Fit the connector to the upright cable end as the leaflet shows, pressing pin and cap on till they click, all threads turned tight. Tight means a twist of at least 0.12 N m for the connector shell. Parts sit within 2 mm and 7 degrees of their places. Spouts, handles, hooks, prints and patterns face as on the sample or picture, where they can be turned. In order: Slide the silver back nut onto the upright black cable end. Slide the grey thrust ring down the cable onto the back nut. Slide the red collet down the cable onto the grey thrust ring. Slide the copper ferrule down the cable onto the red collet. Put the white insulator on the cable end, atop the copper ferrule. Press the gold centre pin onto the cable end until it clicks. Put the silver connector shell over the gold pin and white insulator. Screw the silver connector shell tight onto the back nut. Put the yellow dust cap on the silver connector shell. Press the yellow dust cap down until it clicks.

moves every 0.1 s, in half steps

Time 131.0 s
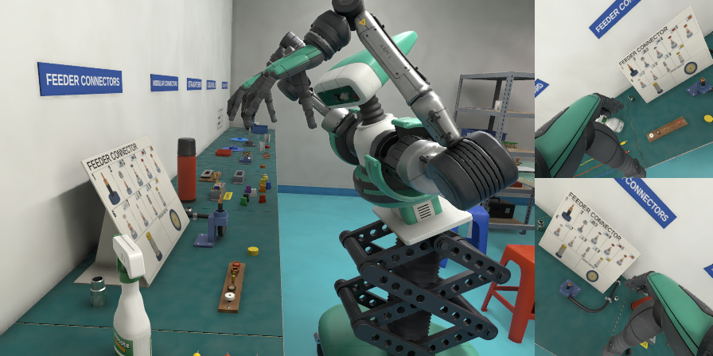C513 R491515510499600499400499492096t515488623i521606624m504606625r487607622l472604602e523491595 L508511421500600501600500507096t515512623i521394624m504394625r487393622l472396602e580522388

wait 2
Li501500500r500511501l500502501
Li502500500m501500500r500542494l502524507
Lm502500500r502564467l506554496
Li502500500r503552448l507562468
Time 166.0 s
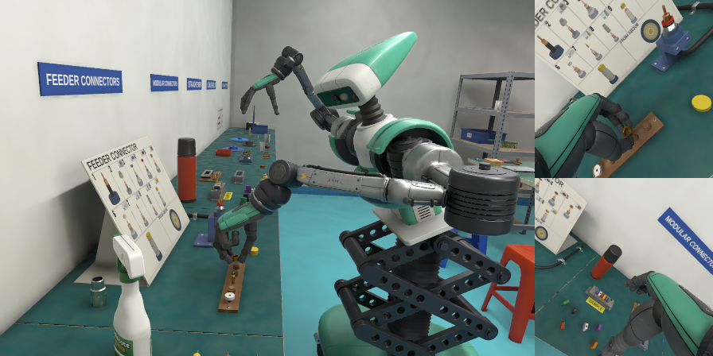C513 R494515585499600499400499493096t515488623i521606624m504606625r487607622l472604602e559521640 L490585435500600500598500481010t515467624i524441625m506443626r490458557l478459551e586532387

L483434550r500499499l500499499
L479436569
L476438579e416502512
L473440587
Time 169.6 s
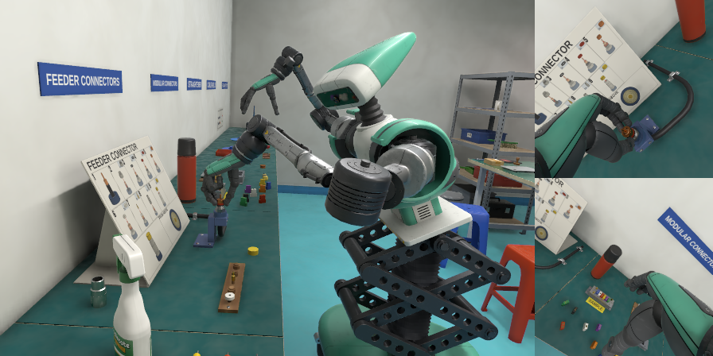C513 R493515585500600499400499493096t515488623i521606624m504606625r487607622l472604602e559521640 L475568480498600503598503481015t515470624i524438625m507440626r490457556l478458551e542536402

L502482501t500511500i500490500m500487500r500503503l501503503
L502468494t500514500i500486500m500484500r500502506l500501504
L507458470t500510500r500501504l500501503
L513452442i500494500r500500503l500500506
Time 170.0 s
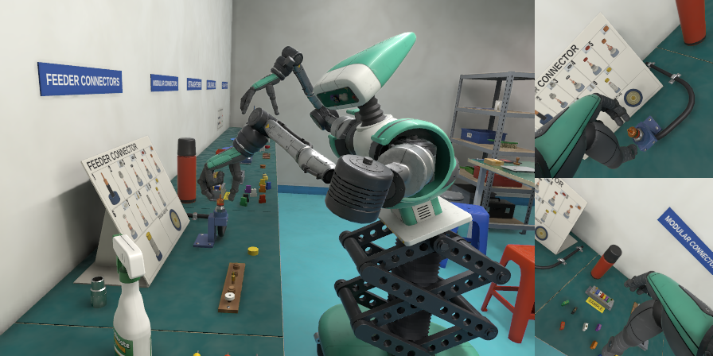C513 R493515585500600499400499493096t515488623i521606624m504606625r487607622l472604602e559521640 L475564479498600503598503481039t515481624i524426625m507426626r490460560l478460554e543534401

L520462413r500499504l501501504e567484460
L523476395498500499500l501500504e588486453
L523484385r500499503
L525486384500500497500r500500502
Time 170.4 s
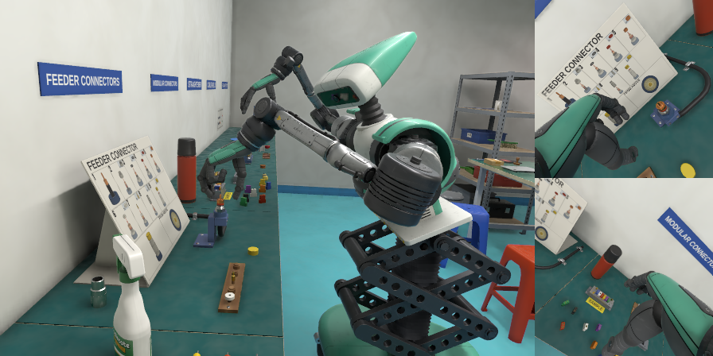C513 R494515585499600499400499493096t515488623i521606624m504606625r487607622l472604602e559520641 L479557458497600502598503481046t515484624i524423625m507423625r490459565l479461559e560531392

L525488384
L525488384
L526488385498502499500
L526490385
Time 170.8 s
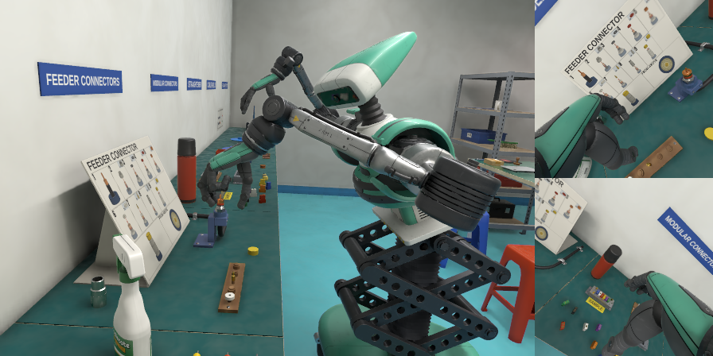C513 R493515585500600499400499493096t515488623i521606624m504606625r487607622l472604602e559520641 L484554434498600501598502481046t515484624i524423625m507423625r490459566l479461559e579530388

L524506391500500497500
L521528401
L517556423500500497500
L511574446498500499500
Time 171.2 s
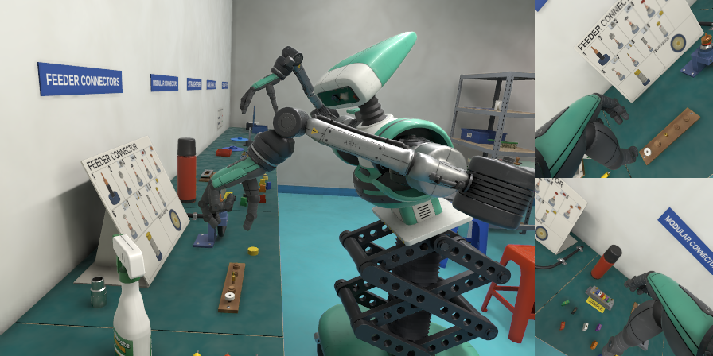C513 R494515585500600499400499493096t515488623i521606624m504606625r487607622l472604602e559520641 L489559414499600501598501481046t515484624i524423625m507423625r490459566l479461559e591529387

L506586465e524506501
L504586478498500499500
L503582490
L502578494
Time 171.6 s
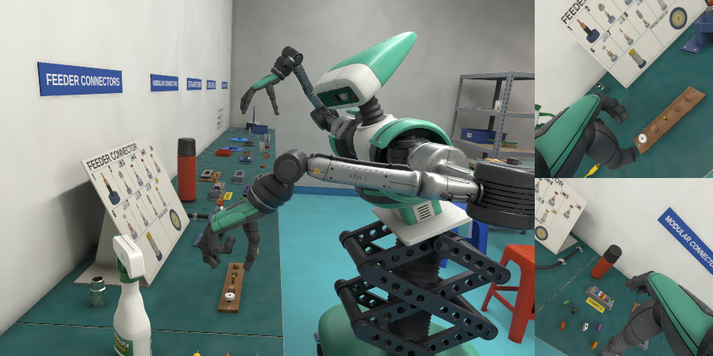C513 R493515585500600499400499493096t515488623i521606624m504606625r487607622l472604602e559521640 L490575409500600500598500481046t515484624i524423625m507423625r490459566l479461559e595530388

L501562498
L500542500
L499520502
L502508501
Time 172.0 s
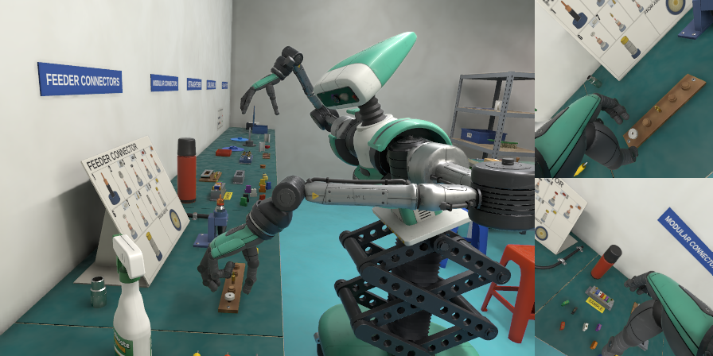C513 R493515585499600499400499493096t515488623i521606624m504606625r487607622l472604602e559521640 L490587408500600500598500481046t515484624i524423625m507423625r490459566l479461559e595530388

hold
hold
L500504500t500497500i500503500m500503500
L498510499t500495500i500505500m500505500
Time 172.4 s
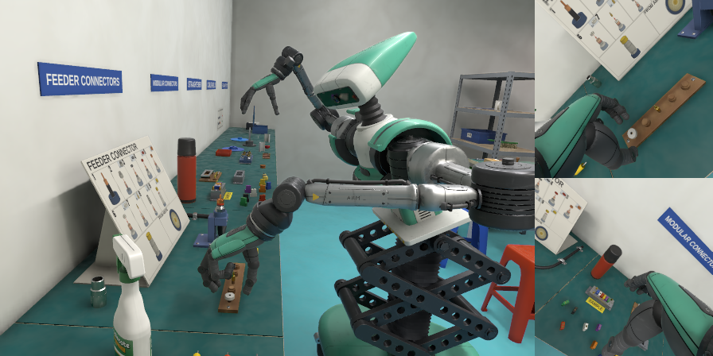C513 R494515585499600499400499493096t515488623i521606624m504606625r487607622l472604602e559521640 L490587408500600500598500481045t515483624i524423625m507423625r490459566l479461559e595530388

L498518499i500505500m500505500
L500520500t500496500i500505500m500505500
L500518500t500496500i500505500m500505500
L500510500i500505500m500505500
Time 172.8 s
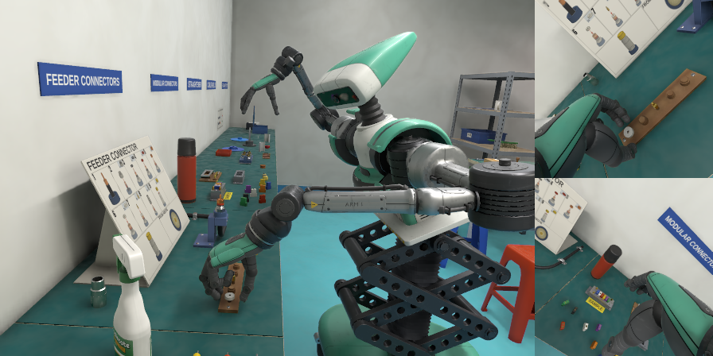C513 R493515585500600499400499493096t515488623i521606624m504606625r487607622l472604602e559521640 L490591408500600500598500481033t515478624i524430625m507430625r490459566l479461559e594530388

L500504500t500496500i500505500m500505500
Lt500496500i500505500m500506500
Lt500496500i500505500m500506500
Lt500496500i500505500m500506500
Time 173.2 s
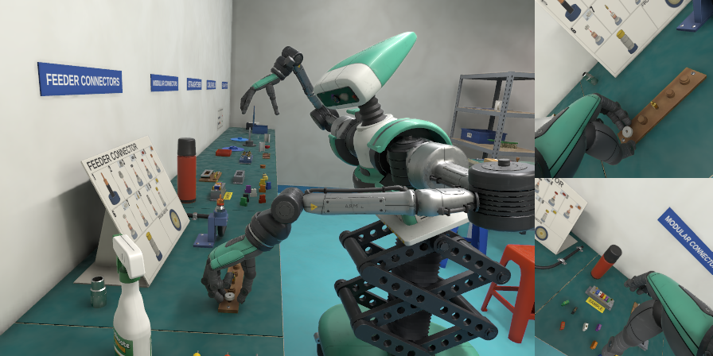C513 R493515585500600499400499493096t515488623i521606624m504606625r487607622l472604602e559521640 L490592408500600500598500481022t515474624i524436626m507437626r490459566l479461559e594530388

Lt500496500i500506500m500506500
Lt500496500i500506500m500506500
Lt500496500i500504500m500506500
Lt500495500i499500499m499500499
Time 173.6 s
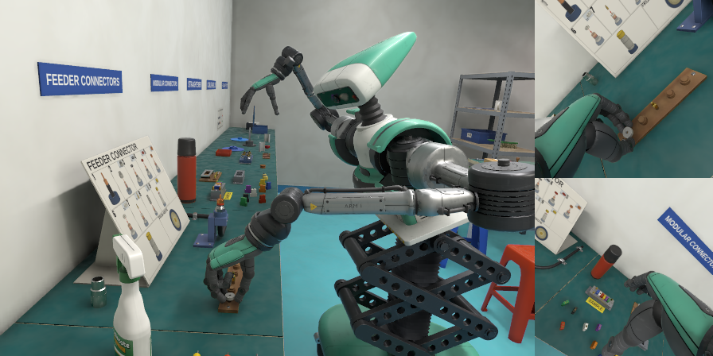C513 R493515585500600499400499493096t515488623i521606624m504606625r487607622l472604602e559521641 L489591408500600500598500481013t515469624i524441626m507442626r490459566l479461559e594530388

L502500501498500499500t500495500
Lt500497499i499505499m499504498
L500498500t500494498i499509499m500508498r500500498l500500498
L500488500i499509498r500500497
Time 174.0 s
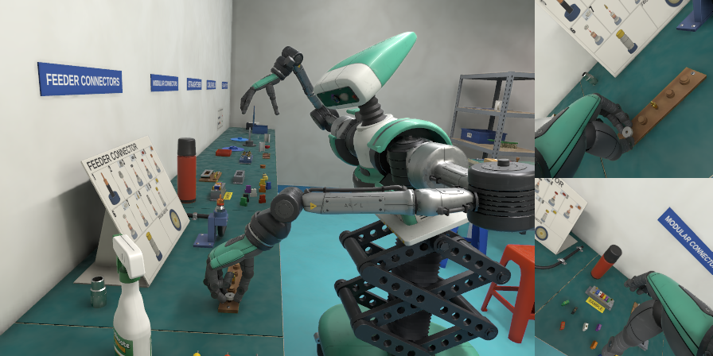C513 R493515585500600499400499493096t515488623i521606624m504606625r487607622l472604602e559521640 L490591408500600500598500481011t515468624i524441626m506443626r490459565l479461559e594530387

L502474501t501493498l501500497
L500456513t501491497r500500497
L495444526t501489497m500503499r499500497l501499498
L490444550i499505499l500500498
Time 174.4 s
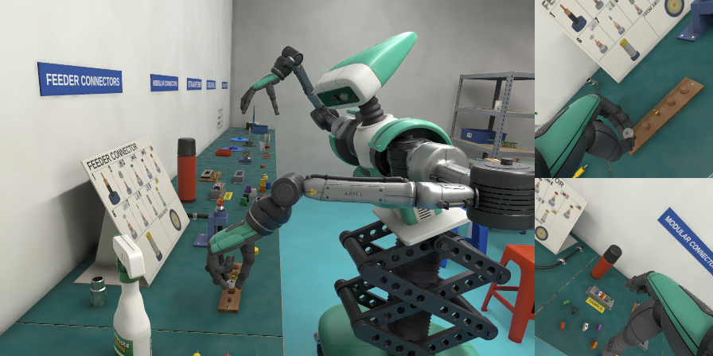C513 R494515585499600499400499493096t515488623i521606624m504606625r487607622l472604602e559521640 L489584411500600500598500481010t515469624i524443626m506445626r490459562l479460556e594530388

L486448569i499505498r500500497l500500498
L481454586499500502500
L479456594m500504498r500499497l500499498
L479458599
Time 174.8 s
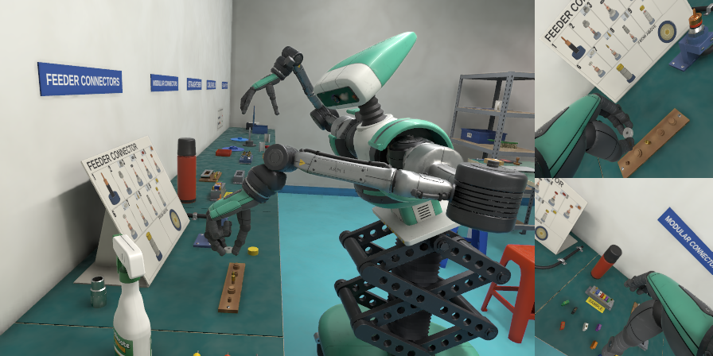C513 R494515585500600499400499493096t515488623i521606624m504606625r487607622l472604602e559521640 L486574427500600499598500481010t515469624i524442625m507444626r490459559l479460554e585531387

L480458600i499506498r500499498l500499498
L480460600t501489497m499505498r500499498l500499498e417504511
L479460602e412498517
L479460602r499499499
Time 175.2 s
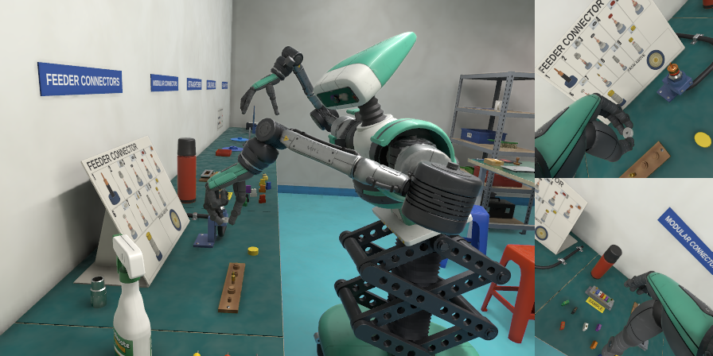C513 R493515585500600499400499493096t515488623i521606624m504606625r487607622l472604602e559521640 L481566448500600499598500481010t514468624i525443625m506444626r490458556l478459551e569532389

L480462600
L483470597
L482478591
L484490585500500503500e429490542
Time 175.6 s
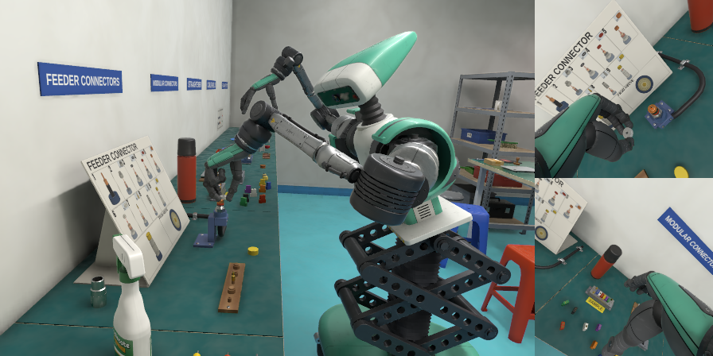C513 R493515585500600499400500493096t515488623i521606624m504606625r487607622l472604602e559520641 L478560468501600499598499481010t514468624i525443625m506444626r490458556l478458551e550532397

L487498575
L489504554
L494508535
L497506518
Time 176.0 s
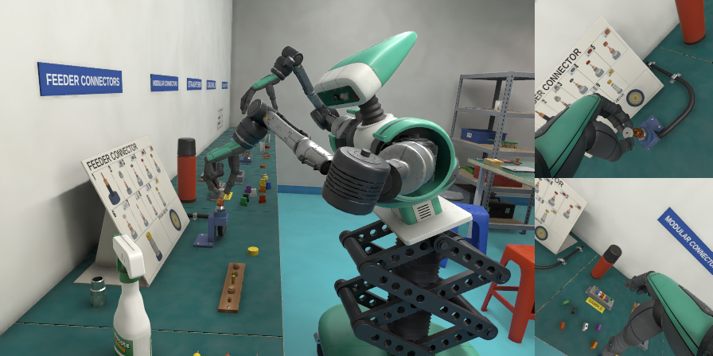C513 R493515585500600499400499493096t515488623i521606624m504606625r487607622l472604602e559520641 L475560480500600500598500480010t514468624i525443625m506444626r490458556l478458551e540531403

hold
hold
hold
L498506499500500503500
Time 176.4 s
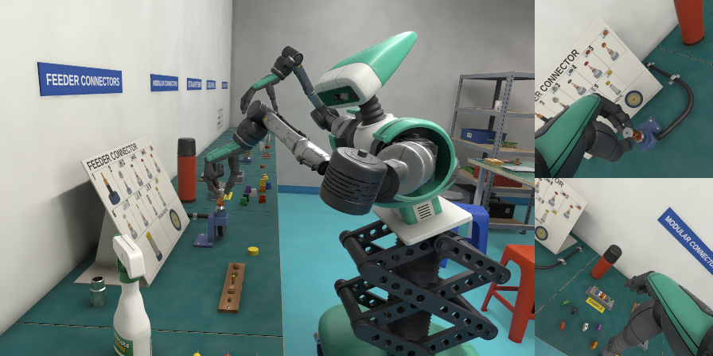C513 R493515585499600499400499493096t515488623i521606624m504606625r487607622l472604602e559520641 L475561480500600500598500480010t514468624i525443625m506444626r490458556l478458551e540531404

L498512499499500504500t502489497r500499500
L498518499499500504500
L500520500
L500518500
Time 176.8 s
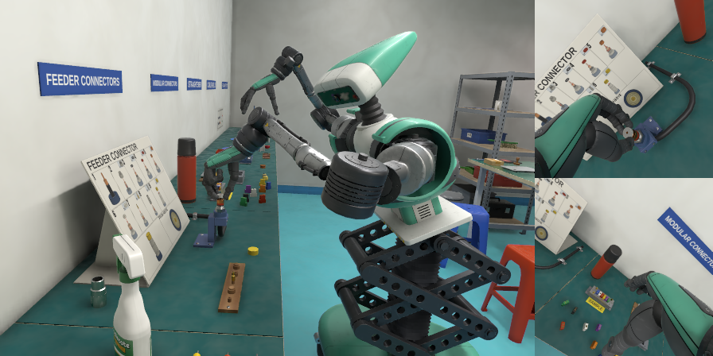C513 R493515585500600499400499493096t515488623i521606624m504606625r487607622l472604602e559520641 L474565480497600499598503481010t515468624i525442625m506444626r490457556l478458551e541533403

L500514500t502492498i498505499m500503499
hold
Lm500503498
Lt501490497i499506498
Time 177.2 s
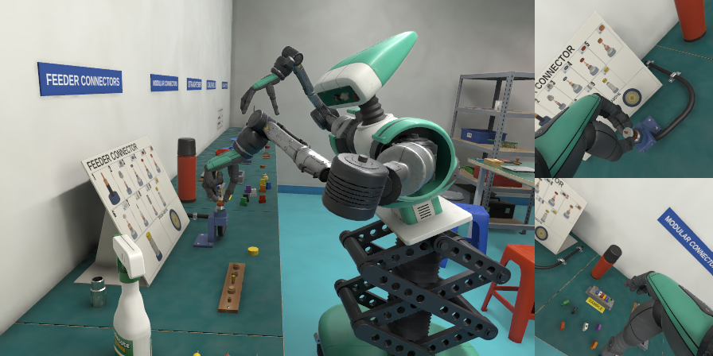C513 R494515585499600499400499493096t515488623i521606624m504606625r487607622l472604602e559520641 L474566480497600500598503481010t515468624i524442626m506444626r490457556l478458551e541534403

Lt501489497i499507497m500504498
Lt501492498i499506498m500503499
L500502500t500497500i499502500m500501500
Lt500501500i499499500m500499500
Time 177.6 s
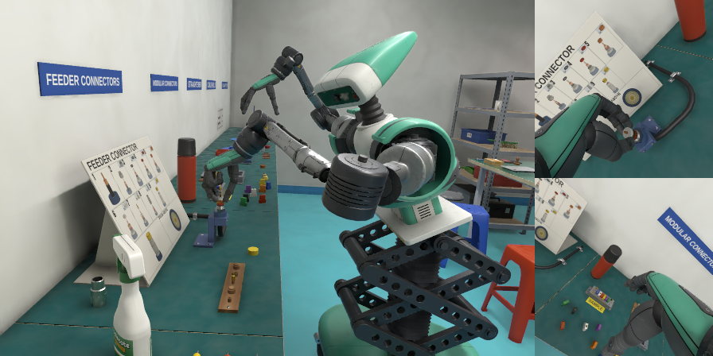C513 R494515585500600499400499493096t515488623i521606624m504606625r487607622l472604602e559520641 L474566480497600500598503481011t515469625i524442626m506444626r490457556l478458551e541534403

Lt500502500i500498500
Lt500502500i500498500m500498500
L500500500t500502500i500497500m500497500
L500496500t500505500i500493500m500492500r500501501l500501501
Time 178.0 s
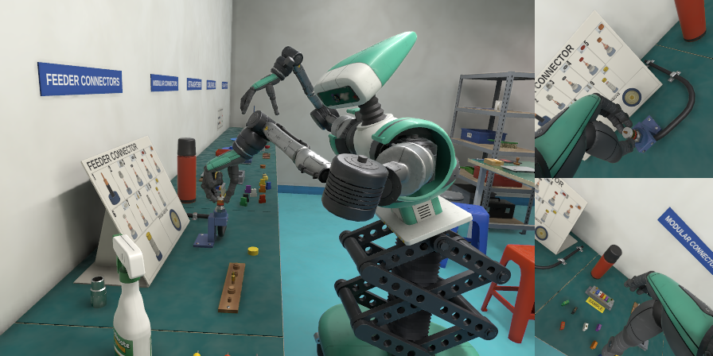C513 R493515585500600499400499493096t515488623i521606624m504606625r487607622l472604602e559520641 L474566480497600500598502481016t515471624i524439626m506441626r490457556l478458551e541534403

L500490500t500510500i500488500m500485500r500500503l501502503
L500482500t500511500i500487500m500485500r500501504l501502505
L502474501t500507500m500490500r500503505
L503468500t500502500i500496499r500503504
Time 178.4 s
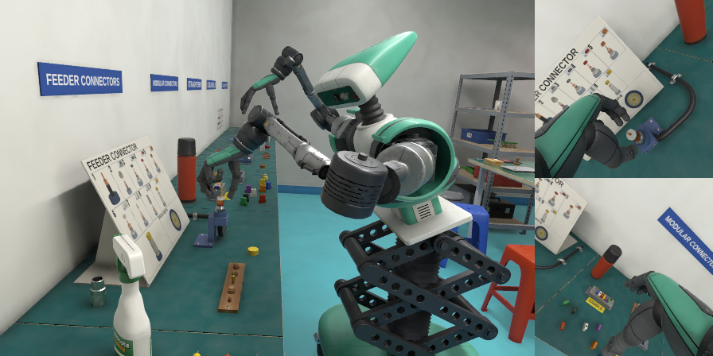C513 R493515585500600499400499493096t515488623i521606624m504606625r487607622l472604602e559520641 L474562480497600500598503481041t515481624i524426626m506426626r490459561l479461556e540533403

L503470500r500502504l500500502
L500478500r500500502
Lr500500502l500500502
L500496500r500500502
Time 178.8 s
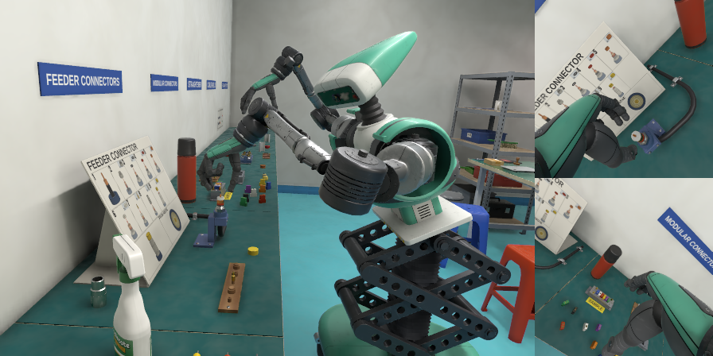C513 R493515585500600499400499493096t515488623i521606624m504606625r487607622l472604602e559520641 L474559480497600500598503481041t515481625i524425625m506426626r490460564l478461558e540531404

Ll501500502
Lr500499501
Lr500499501
Lt500503500i499496501m500504498
Lt500513501i497485502m499517487
Lt500523500i495476500m499530467
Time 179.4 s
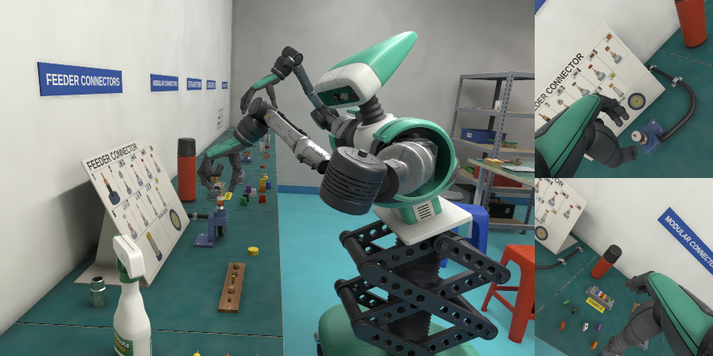C513 R493515585500600499400499493096t515488623i521606624m504606625r487607622l472604602e559520641 L474559480497600499598503481044t515484625i523420626m506432622r490460566l479461559e540531404

Lt501527498i495477498m500525458
Lt501520498i494483497m501513464
Lm501502484
Lt500504499m501501494
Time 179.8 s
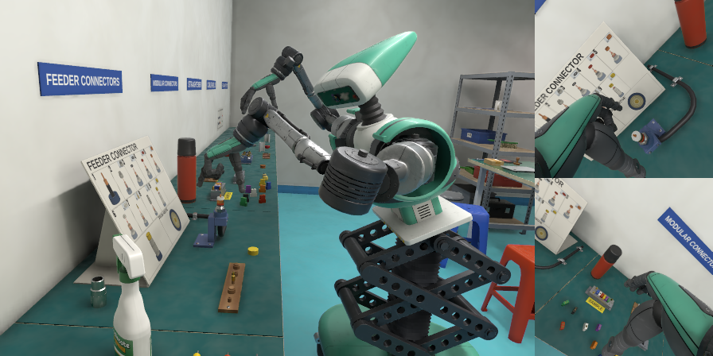C513 R493515585500600499400499493096t515488623i521606624m504606625r487607622l472604602e559520641 L474559480497600499598503481071t515512623i516395624m506456578r490460566l479461559e540531404

Lm500500497
hold
L502502497t500491502i500510502
L505504486t500485501i500516501m500500499
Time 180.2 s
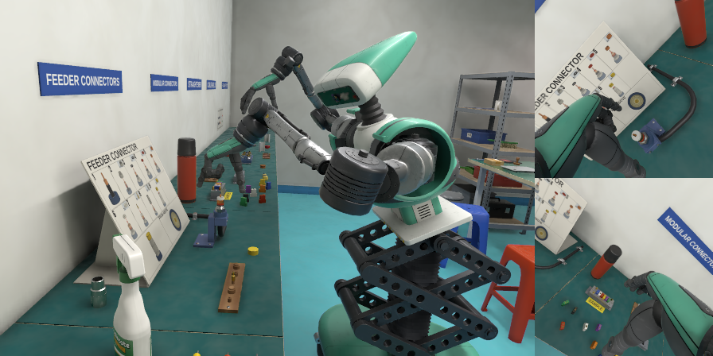C513 R493515585500600499400499493096t515488623i521606624m504606625r487607622l472604602e559520641 L475559480497600499598503481065t515508624i515400625m506456575r490460566l479461559e540531404

L508508469t500485499i500516497
L513514445t500488495i500512491
L519522424501500498500t499490489i500511484
L524528408t501489484i501511486e586504452
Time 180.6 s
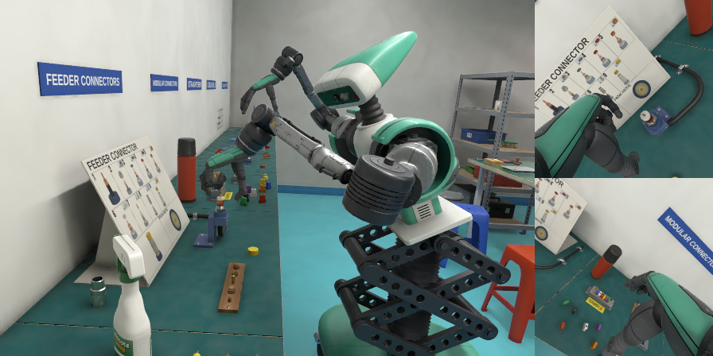C513 R493515585500600499400499493096t515488623i521606624m504606625r487607622l472604602e559520641 L478562468498600500598502481037t515490617i516420613m506456574r490460566l479461559e549533397

L525530399t501490487i501510491e600498453
L527532398500500497500t501488492i501510497
L527530398t500490497i501511500
L527532398500500497500t501489499i501511500
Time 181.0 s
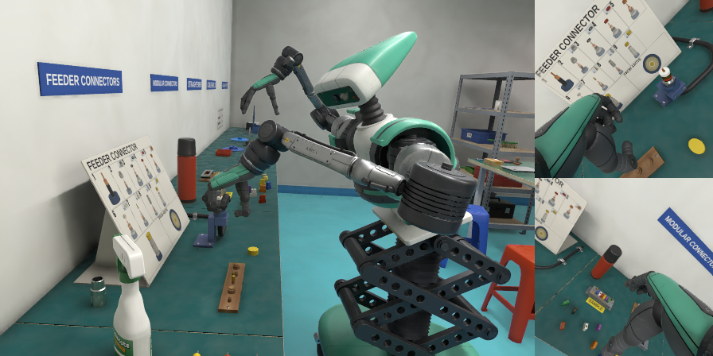C513 R494515585499600499400499493096t515488623i521606624m504606625r487607622l472604602e559520641 L483569447498600500598501481018t516477606i517432608m506457574r490460566l479461559e569533389

L525532399t501492500i501505500
L525538406501500498500t501494500i501504500
L521544418t500495500i500502500
L517554438500500497500t500502499i501505498m500500499r500500499
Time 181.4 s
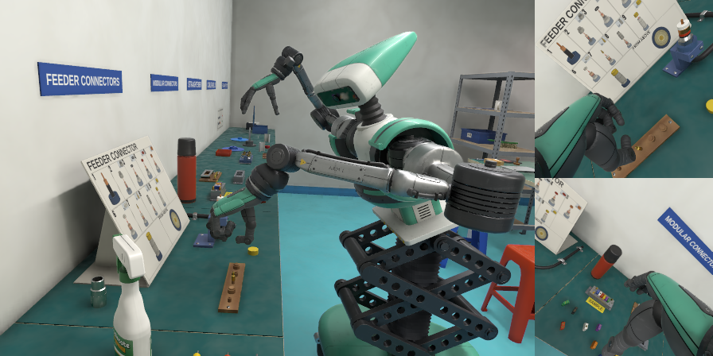C513 R494515585500600499400499493096t515488623i521606624m504606625r487607622l472604602e559520641 L488577429499600500598501481007t517469607i518437608m506457574r490460566l479461559e586531387

L511556458t500504500i500501500m500499500r500501500
L506546479t500499500m500500501r500501500
L502528494t501493498i501506498m500500499r500500499l500500499
L500512500t500499500i500499500m500500501r500499500l500500501
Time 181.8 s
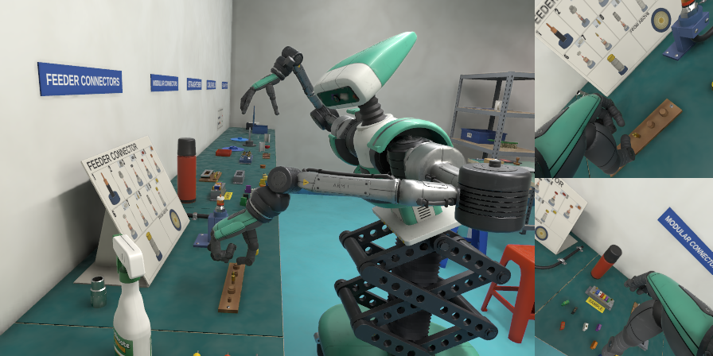C513 R493515585500600499400499493096t515488623i521606624m504606625r487607622l472604602e559520641 L489585425500600500598500481004t518467606i519441607m506457574r490460566l479461559e589531387

Lt500499500l500500501
Lm500500501l500500501
hold
L500502500
L500508500
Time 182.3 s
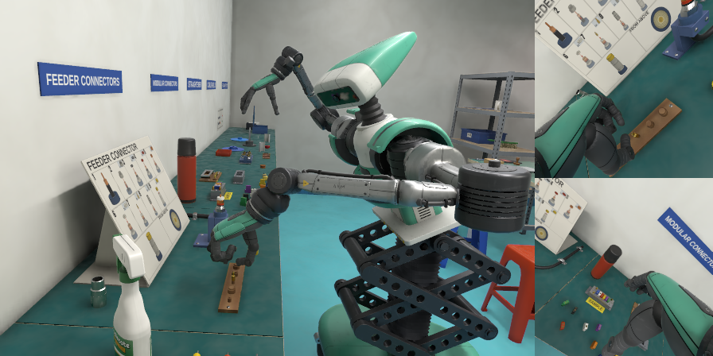C513 R493515585499600499400499493096t515488623i521606624m504606625r487607622l472604602e559520641 L489586425500600499598500481006t517468606i518438608m506456575r490460566l479461560e589531387

L500516500
L502522501
L502524501
L502522501
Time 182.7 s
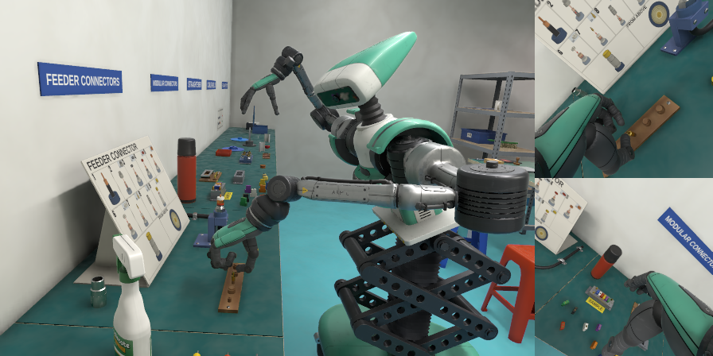C513 R493515585500600499400499493096t515488623i521606624m504606625r487607622l472604602e559520641 L489590425500600500598500481006t517468606i518438608m506456575r490460566l479461560e589531387

L500516500
hold
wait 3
Lt500499500i500501500
Lt500495500i500505500
